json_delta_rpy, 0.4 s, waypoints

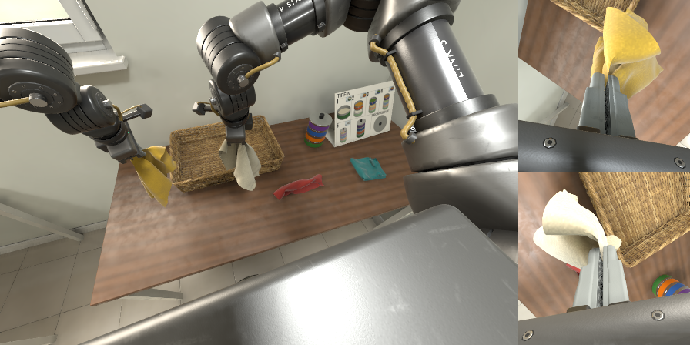R 537 -90 399, 39 -4 -92, 90 -21 38, 2. L 568 191 400, 39 2 -92, -90 -19 -39, 2. Base. Camera 120 -24 785, 56 -19 -81, -32 -95 0

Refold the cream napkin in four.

{"right": {"position": {"x": 1.4, "y": 14.9, "z": -33.4}, "rotation": {"roll": 6.0, "pitch": 5.4, "yaw": -22.1}, "grip": 0.03}, "left": {"position": {"x": -5.5, "y": 23.3, "z": -33.4}, "rotation": {"roll": -6.6, "pitch": 6.0, "yaw": 26.7}, "grip": 0.03}, "base": {"forward": 0.1, "left": 0.0, "turn_left": 0.0}}
